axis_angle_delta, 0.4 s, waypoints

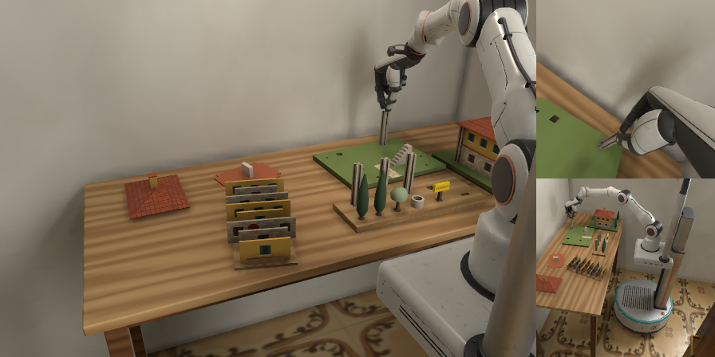R 845 -273 162, 1 0 -100, 100 3 1, 0, tips 21 54 177, 23 78 178, 9 62 105, -13 57 94, -30 56 84. Base. Camera -329 565 621, 84 -30 -46, -35 -94 -3

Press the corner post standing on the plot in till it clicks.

position: 0.1 0.0 -0.4; rotation: -0.26 0.61 0.75 0.1; thumb: 0.0 0.1 0.0; index: 0.0 0.0 0.0; middle: 0.0 0.0 -0.1; ring: -0.1 0.0 0.0; little: 0.0 0.0 0.0
base: 0.0 0.0 0.0
